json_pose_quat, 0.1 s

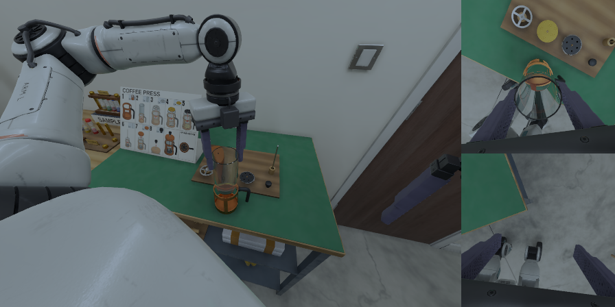R 422 -128 235, 0 0 -100, 0 -100 0, 128. L 348 272 214, 0 0 -100, 90 -43 0, 72. Base. Head 42 40. Camera 133 57 492, 57 51 -64, 67 -74 0
{"right": {"position": [0.422, -0.128, 0.235], "rotation": [0.000, -1.000, 0.000, 0.000], "gripper": 0.128}, "left": {"position": [0.348, 0.272, 0.214], "rotation": [0.000, 0.845, 0.535, 0.003], "gripper": 0.072}, "base": [0.000, 0.000, 0.000], "head": [0.736, 0.699]}

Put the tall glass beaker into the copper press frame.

{"left": {"position": [0.348, 0.273, 0.200], "gripper": 0.066}, "head": [0.733, 0.700]}
